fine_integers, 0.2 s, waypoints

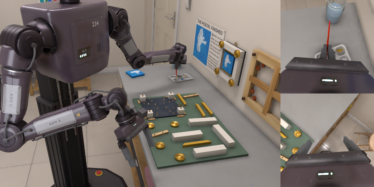R 441 -95 145, 50 0 -87, 0 -100 0, 110. L 107 846 70, -29 49 -82, 86 51 0, 4. Base. Camera 792 -640 725, -49 73 -47, 83 56 1
44063,-9474,14481,-30356,54,-8061,11000,10715,84560,7028,-12759,-22413,-4027,412,0,0,0

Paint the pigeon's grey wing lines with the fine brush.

44064,-9481,14470,-30361,53,-8053,11000,10659,84717,6703,-12760,-22419,-4022,607,-6,-9,1
